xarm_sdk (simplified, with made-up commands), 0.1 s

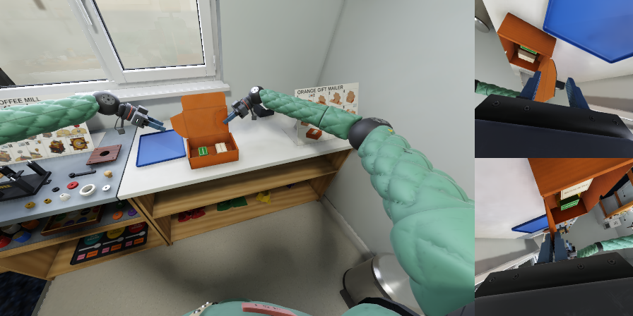R 886 18 924, -28 80 -52, -96 -24 14, 5. L 809 314 950, 28 -68 -67, 89 45 -8, 50. Base. Camera 146 -2 1346, 73 -4 -68, -6 -100 0
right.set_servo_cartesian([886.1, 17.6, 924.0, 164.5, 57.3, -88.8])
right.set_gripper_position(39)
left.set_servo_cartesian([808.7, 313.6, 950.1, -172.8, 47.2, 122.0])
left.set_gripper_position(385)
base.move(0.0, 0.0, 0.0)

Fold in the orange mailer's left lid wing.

right.set_servo_cartesian([886.8, 17.7, 923.0, 165.4, 57.2, -88.0])
right.set_gripper_position(0)
left.set_servo_cartesian([864.2, 308.1, 943.5, -167.6, 54.3, 129.5])
base.move(0.0, 0.2, 0.0)
